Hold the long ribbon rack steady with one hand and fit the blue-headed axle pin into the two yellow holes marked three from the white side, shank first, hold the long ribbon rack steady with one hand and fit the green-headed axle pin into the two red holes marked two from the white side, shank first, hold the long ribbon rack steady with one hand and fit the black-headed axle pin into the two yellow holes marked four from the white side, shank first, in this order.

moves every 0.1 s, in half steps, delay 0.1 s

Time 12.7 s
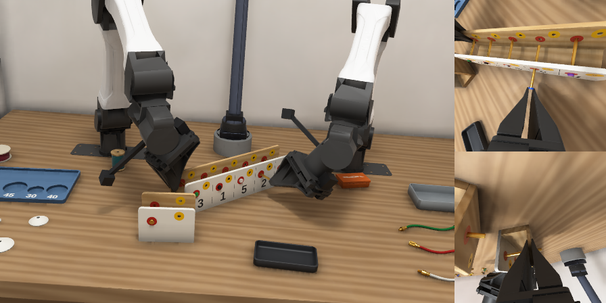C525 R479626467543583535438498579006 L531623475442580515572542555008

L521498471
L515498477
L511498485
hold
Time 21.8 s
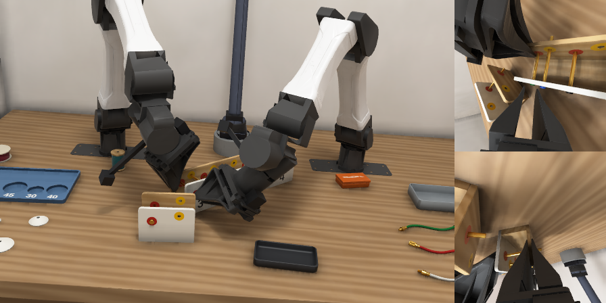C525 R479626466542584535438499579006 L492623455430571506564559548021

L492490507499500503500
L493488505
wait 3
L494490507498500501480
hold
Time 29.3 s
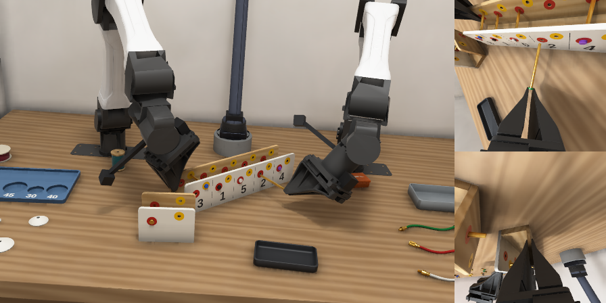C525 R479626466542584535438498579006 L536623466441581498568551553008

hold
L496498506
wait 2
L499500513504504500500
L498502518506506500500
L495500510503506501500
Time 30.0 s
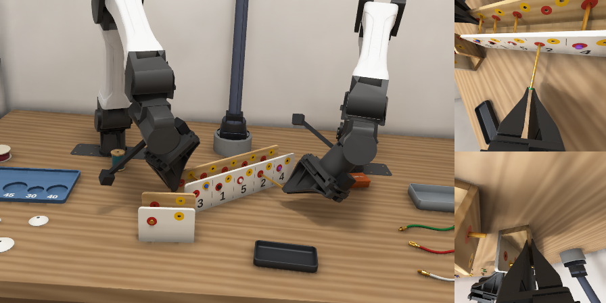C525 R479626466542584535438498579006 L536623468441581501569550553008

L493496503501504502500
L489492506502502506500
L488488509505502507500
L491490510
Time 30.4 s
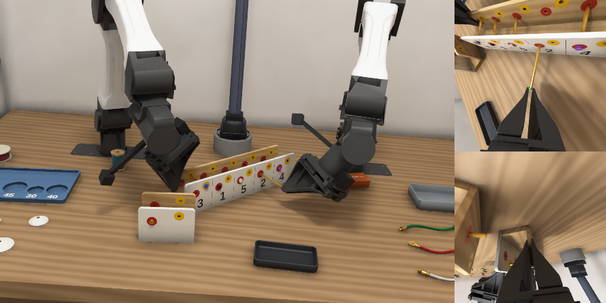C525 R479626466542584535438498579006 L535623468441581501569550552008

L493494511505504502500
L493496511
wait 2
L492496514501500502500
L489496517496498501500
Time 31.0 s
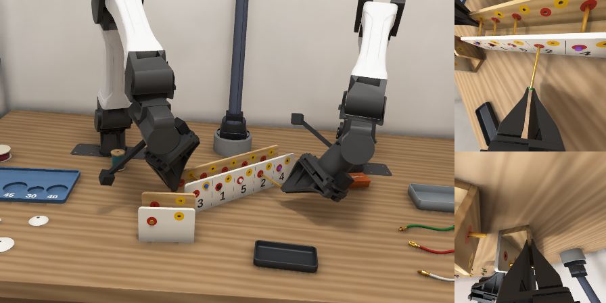C525 R479626466542584535438498579006 L535623468441581501569550552008

L485496523
L482496526
L479496529
L480496531
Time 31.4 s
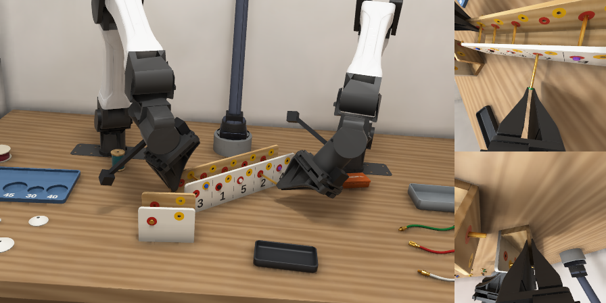C525 R479626466542584535438498578006 L533623472441581500569551552008

L481498529
L480498527
L483498523
L487498518
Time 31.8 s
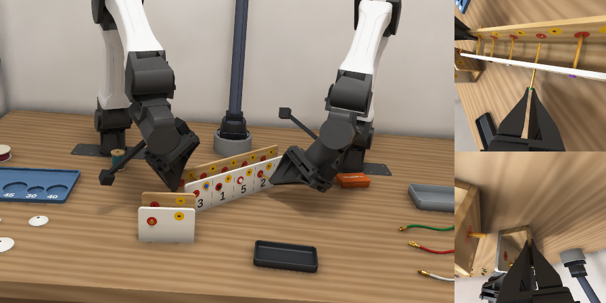C525 R479626466542584535438498578006 L529623476441581499569551552008

L491496510503504503500
L494496507507506506500
L495498508506500504500
L494498513503496501500
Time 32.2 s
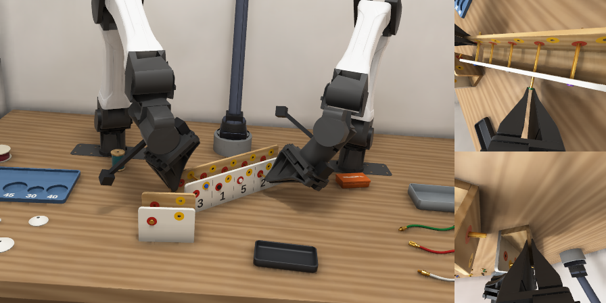C525 R479626466542584535438498578006 L528623478441580501569551551008

L497496516499496498500
L498496518497500497500
L491498523503504501500
L487500528508506505500
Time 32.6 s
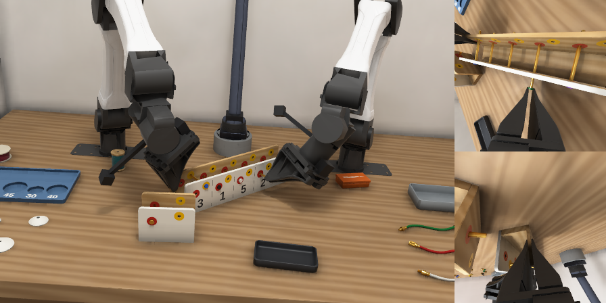C525 R479626466542584535438499578006 L528623479442582498569550553008

L485498529
L487498528504504505500
L487496528
L487496528
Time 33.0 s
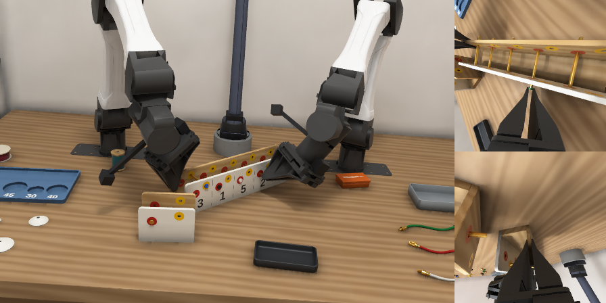C525 R479626466542584535438499578006 L526623481441581500569550552008

L491496527
L494496524506504504500
hold
hold
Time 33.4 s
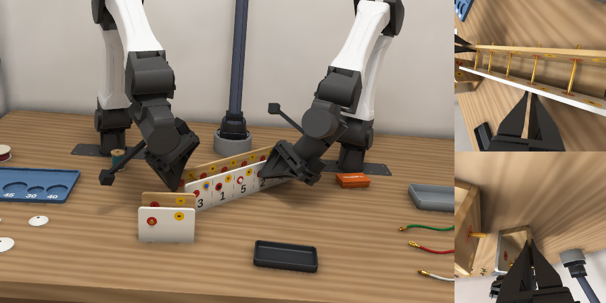C525 R479626466542584535438499578006 L525623483441581499569551552008

L495496521508504503512
hold
hold
L494494519
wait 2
L500494504503502503500
L504494488501500502500
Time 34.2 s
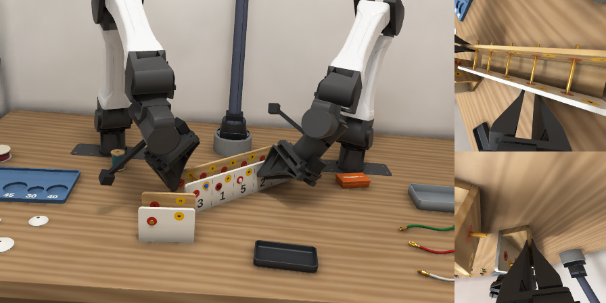C525 R479626466542584535438499578006 L525623483441581499569550552020

L502494471499500503500
L488494457498500505500
L468496450497500508500
L448498447494500507500
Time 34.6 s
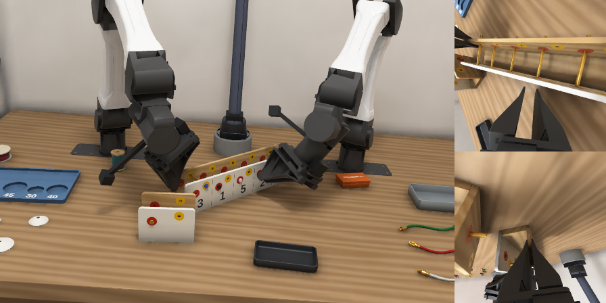C525 R479626466542584535438499578006 L524623478441581498568551552020

L432496440492500507500
L422496440492500507500
L425500443492498507500
L435502454494498507500
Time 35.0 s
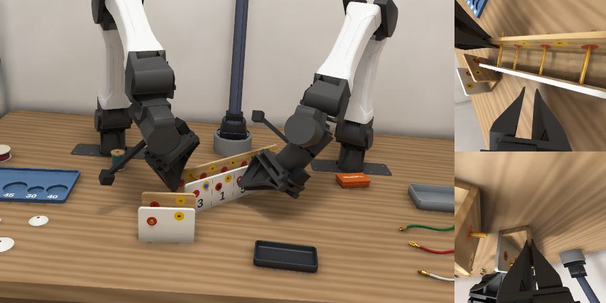C525 R479626466542584535438499578006 L512622467437578495566556550020

L448502470
L461500487
L475498501496498501500
L483498506
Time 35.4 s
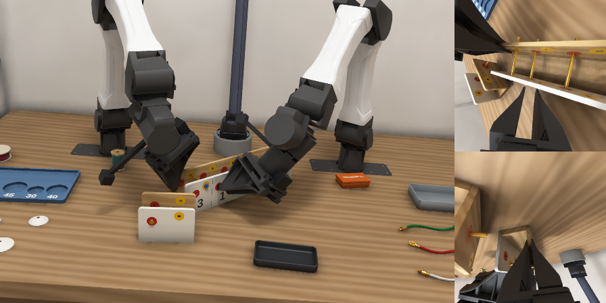C525 R479626466542584535438499578006 L504623464436576494564558550020

L490498508498500501500
L495498510
L497498510
hold
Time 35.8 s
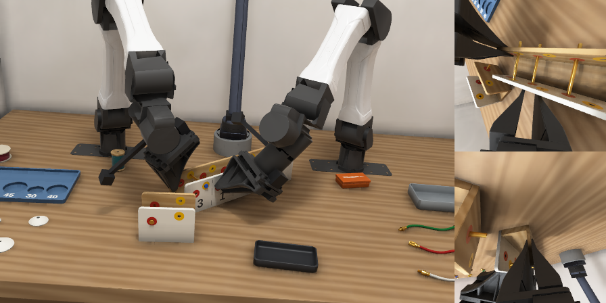C525 R479626466542584535438499578006 L502622465435576493564559549020

hold
hold
L497494508499502503480
hold
hold
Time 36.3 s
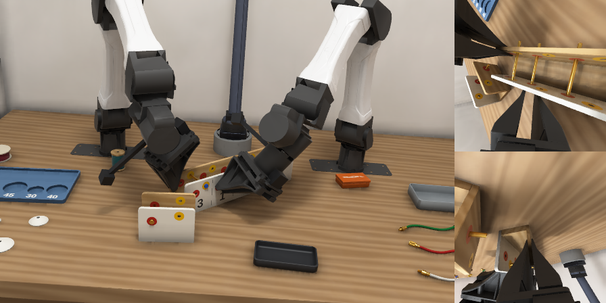C525 R479626466542584535438499578006 L502623465436576493564559549008

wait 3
R419564490497500548500 L505498490496498500500
R414564498500498551500 L511500472495494498500
R413564501 L513500472
L515502471496498500500
L519502465496496500500
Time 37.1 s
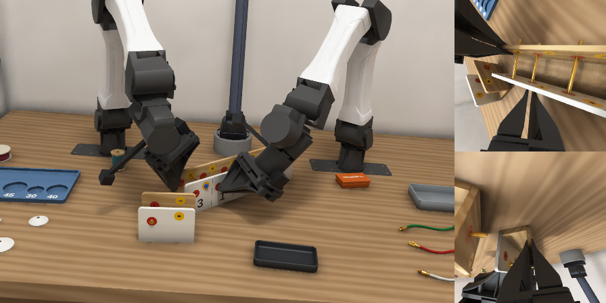C525 R479626466541584535437498578006 L503623463436576492564559549008

L521502460
L520502467497498499500
L516500475500500500500
L517500477501502502500
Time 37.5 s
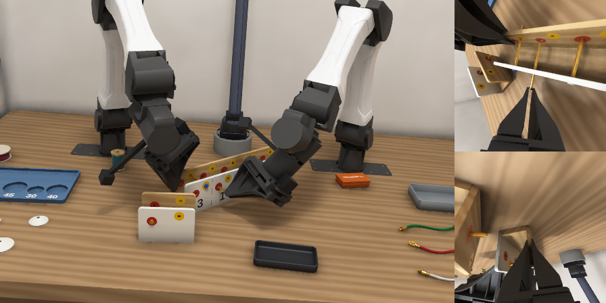C525 R479626466541584535438498578006 L507623459435576491563560549008

L518502474
L519502471
L520500473
L517500478
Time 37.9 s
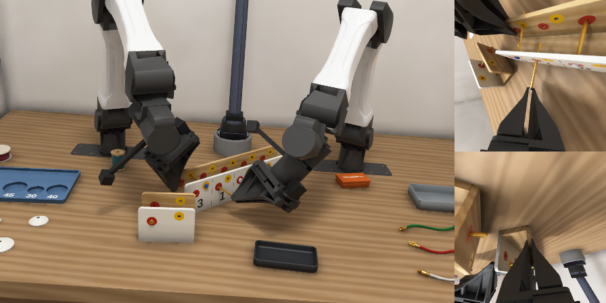C525 R479626466541584535438498578006 L510623454435575492563560549008

L511500485
L505500492503502501500
hold
hold
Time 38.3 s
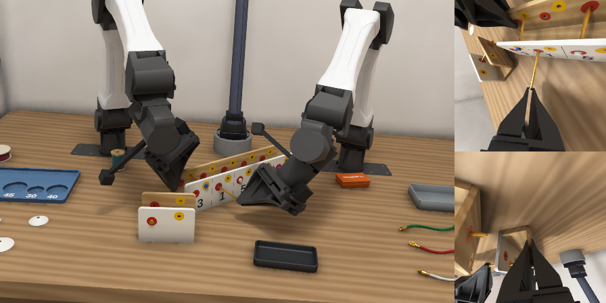C525 R479626466541584535438498578006 L513623452435576492563560549008

hold
R417564491497502548500 L505500490
R423562482494504545500 L509500484500500500500
R423562482 L513500478
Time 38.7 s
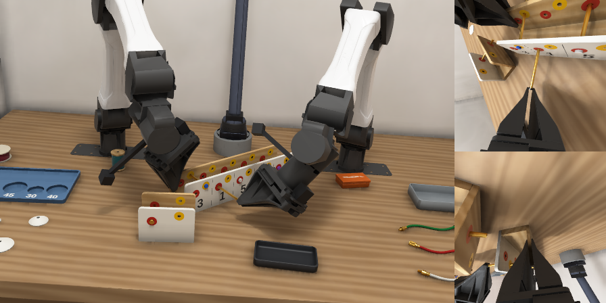C525 R479626466541584535438499578006 L513623451435576492563560549008

L515500477
L515496484
L516492498499502503500
L528492517501502502500
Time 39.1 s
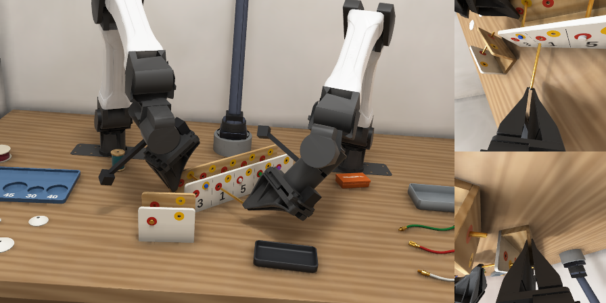C525 R479626466541584535438499578006 L516623448435576491563560549008

L543490535504502500500
L562488549506500498500
L571488557504500499500
L575488562504502499500
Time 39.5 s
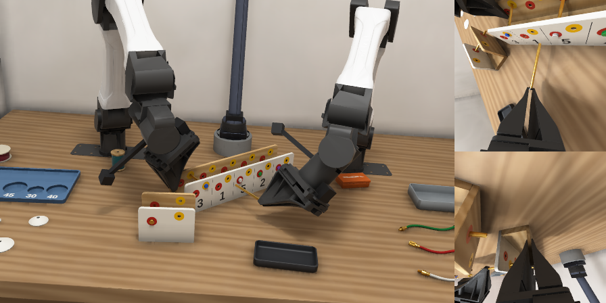C525 R479626466541584535438499578006 L525622454437577492564558550008

L573490564504502499500
L574490566504502499500
L575488568506500498500
L572488567506500498500
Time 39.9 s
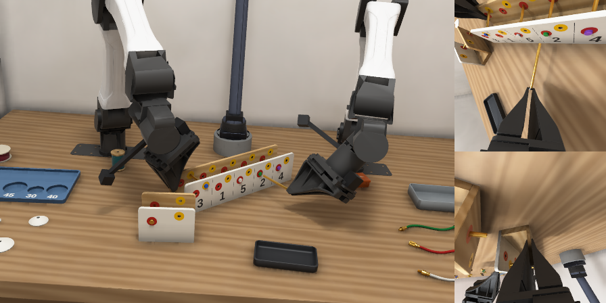C525 R479626466541584535438499578006 L540621465439579494566555551008

L565490563504500499500
L552494559504502499500
L539496552504502499500
L517496540504500499500
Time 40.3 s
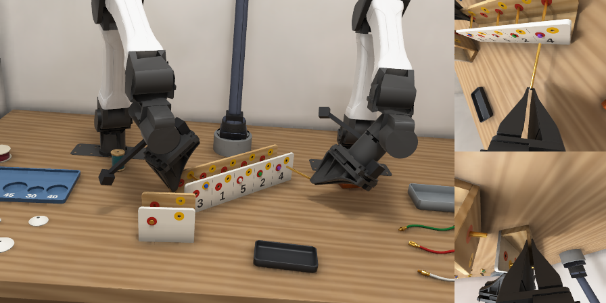C525 R479626466541584535438499578006 L552620475441581495568552552008

L502498529
L497498516502500499500
L497500510502500499500
hold
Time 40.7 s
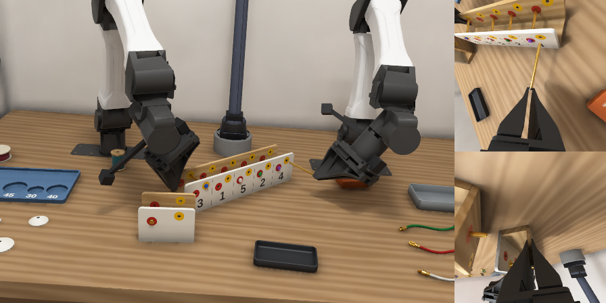C525 R479626466541584535438499578006 L553620479442581496568552552008

hold
hold
L496498506
L494498502502502499500
L493498503
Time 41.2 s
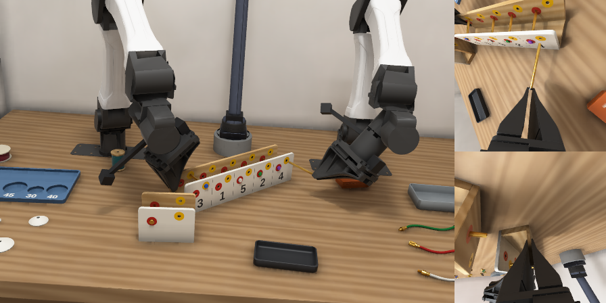C525 R479626466541584535438499578006 L552619479441581496568552552008

L493498503
L491496505503502501500
L490496508503504501500
L492496507
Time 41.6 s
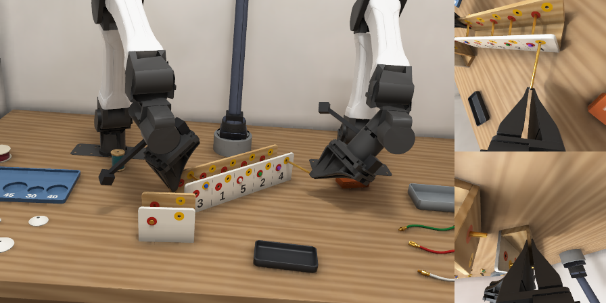C525 R479626466541584535438499578006 L551619480441581498569551552008

hold
hold
L498502505506498500500
L498504507508498499500
L495498508510498503500
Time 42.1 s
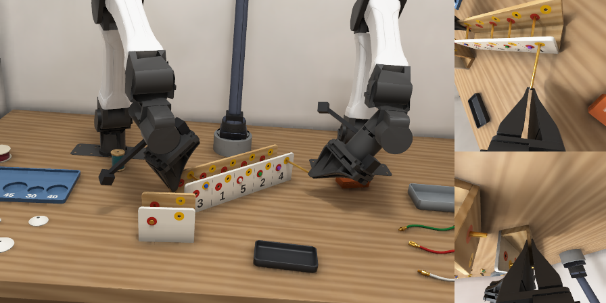C525 R479626466541584535438499578006 L551619480441581499569551551008

L491492510509496507500
L494494513510498505500
L496498519510502503500
L496498517
L495496510508500503500
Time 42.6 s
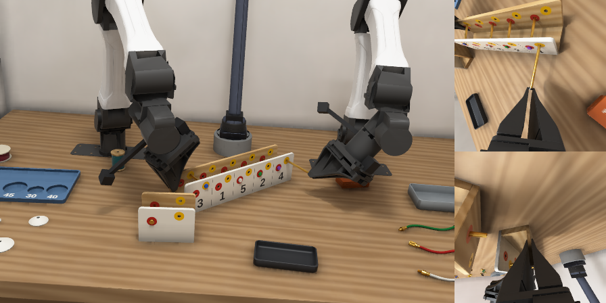C525 R479626466541584535438499578006 L551620481441581500569550553008

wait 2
L491496516501498504500
L486496520498496505500
L481498529497496503500
L480500531498498501500
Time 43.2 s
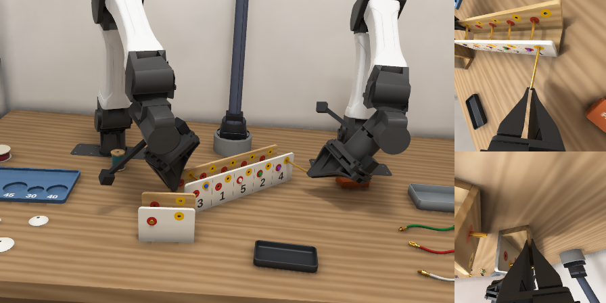C525 R479626466541584535438499578006 L550620482441580499568551553008

L479502534
L480502531
L482502530502500499500
L485502527
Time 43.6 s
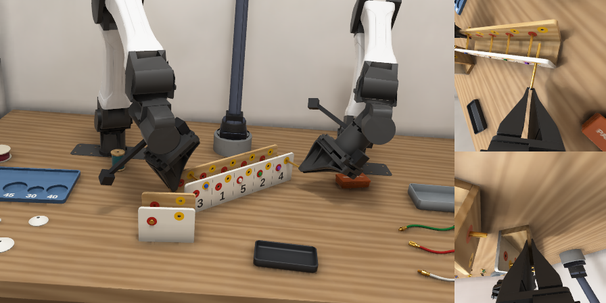C525 R479626466541584535438499578006 L546620488440580497567552553008

L487502522
L488502519
L490498514507504502500
L492496512508508503500
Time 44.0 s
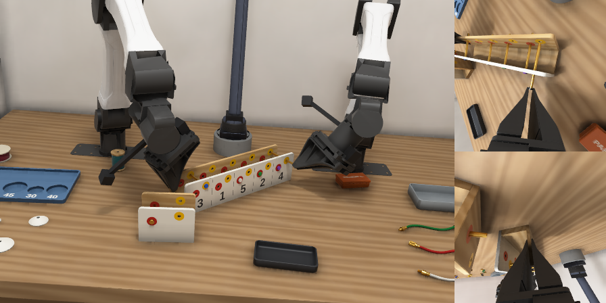C525 R479626466541584535438499578006 L543620491441580497567552553008

L497498508506502504500
L499500509503494501500
L498500511500494500500
L497498514497498497500
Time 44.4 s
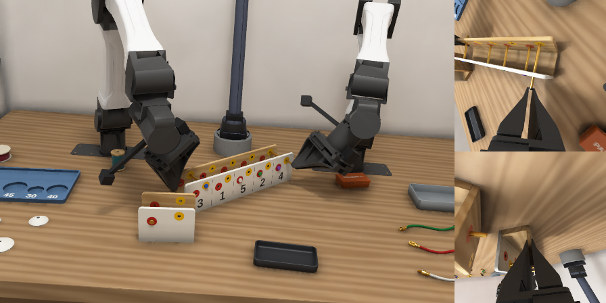C525 R479626466541584535438499578006 L543620491440580499567551554008

L491500521504502500500
R423562482 L487502526512504504500
L485500529
L487500526506502504500
